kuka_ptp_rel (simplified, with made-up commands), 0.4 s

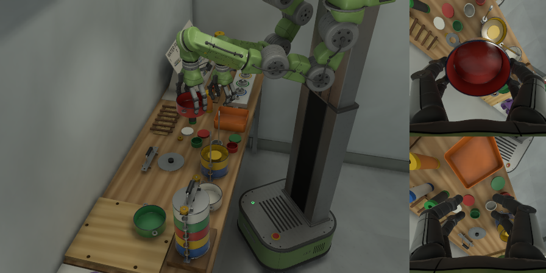R joints -10 -49 72 90 120 147 18, 343 -150 190, 0 0 -100, -39 92 0, 53, tips 18 -34 147, 18 35 146, -18 35 146, -18 -34 146. L joints -22 14 81 19 119 149 61, 545 12 332, 0 0 -100, -17 99 -1, 105, tips 19 61 147, 18 -59 147, -18 -60 147, -18 61 147. Torso joints 833. Base. Camera 999 1232 1224, -30 -71 -63, -92 39 -1

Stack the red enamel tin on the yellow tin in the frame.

R: PTP_REL {A1 0.03, A2 0.51, A3 0.13, A4 -0.69, A5 -0.07, A6 0.12, A7 -0.12}
L: PTP_REL {A1 0.12, A2 0.67, A3 -0.83, A4 -0.05, A5 0.26, A6 -0.26, A7 0.11}
L: GRIP(89.5)
SET_base({forward -52.5, left -23.8, turn_left 7.40})
